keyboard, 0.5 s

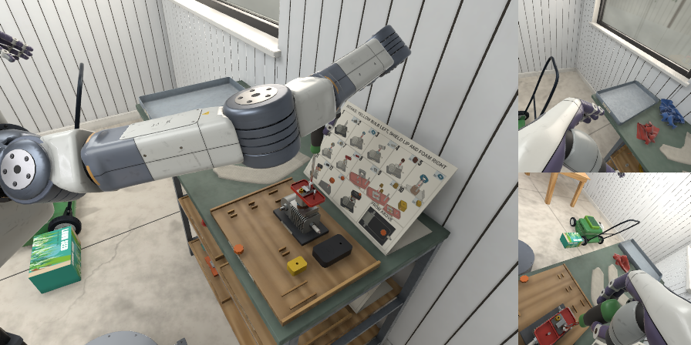R 143 387 649, 0 100 1, -82 -1 57, 26, tips 15 27 124, 23 66 125, 6 69 125, -10 40 64, -21 39 57. L -706 302 927, 76 64 8, 19 -11 -98, 96, tips 15 12 123, 21 -106 124, 4 -106 125, -13 -107 122, -28 -104 102. Camera 739, 0 63 78, 100 0 0

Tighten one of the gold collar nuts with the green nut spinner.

R> d1 k1 e38 x16 thumb 0 10 -3 index 0 -5 -1 middle -1 -6 -2 ring 0 1 -5 little -1 1 -4
